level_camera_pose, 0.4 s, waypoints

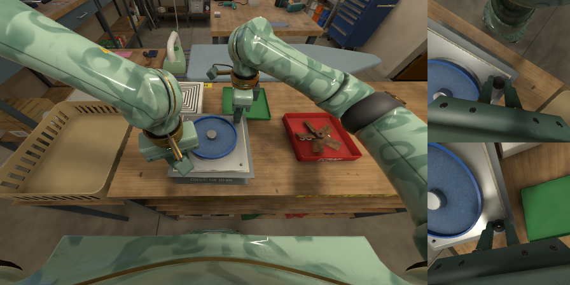R 77 345 331, 0 100 0, 10 0 100, 23. L -91 344 167, 1 100 1, -95 1 -31, 23. Base. Camera 446, 0 84 55, 100 0 0
R519586333500600500510500600023 L477586292501600501405501469023 B500500500

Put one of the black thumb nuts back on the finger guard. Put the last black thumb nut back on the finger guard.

R519586333500600500551500586000 L477586292500600500401500512000
